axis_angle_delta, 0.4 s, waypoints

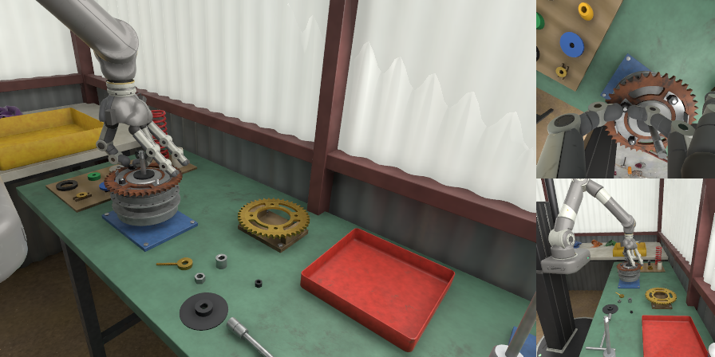R 426 223 881, 0 0 -100, 63 -77 0, 7, tips 0 -17 159, 30 124 157, 0 13 161, -30 121 160. Base. Camera 140 -581 1243, 61 66 -44, 75 -66 5

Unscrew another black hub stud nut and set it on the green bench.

position: 0.1 0.1 0.0; rotation: 0.00 0.00 1.00 37.7; gripper: 0.0; thumb: 0.0 0.3 -0.3; index: 0.0 -0.8 0.5; middle: 0.0 -0.5 -0.4; ring: 0.0 -0.1 0.0
base: 0.0 0.0 0.0
